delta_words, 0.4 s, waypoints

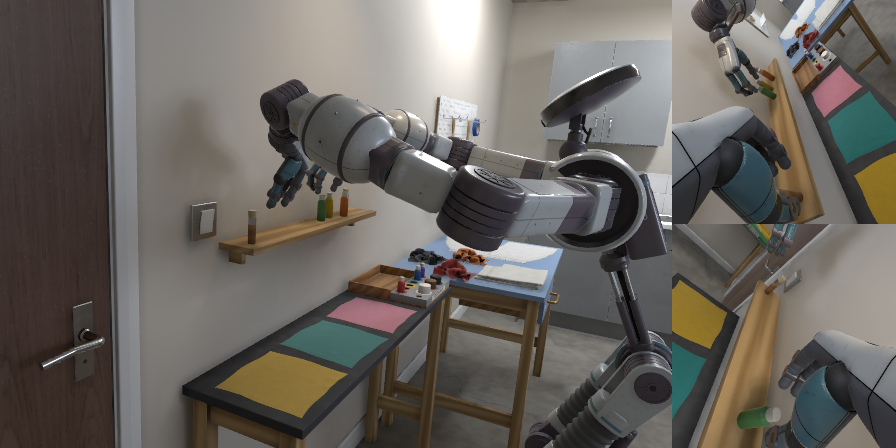R -21 195 1596, -24 94 24, -72 0 -70, 53, tips 21 21 154, 30 94 155, 6 94 155. L -125 181 1191, -35 93 11, -30 0 -95, 38, tips 21 -28 154, 30 -87 155, 6 -87 155. Base. Camera 1437, 1 19 98, 100 -6 0

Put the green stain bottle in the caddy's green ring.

R left 2 down 21 away 3 close 11t500505499i500495499m500496499 L right 0 close 1t500500500i500500500m500500500 B500500500
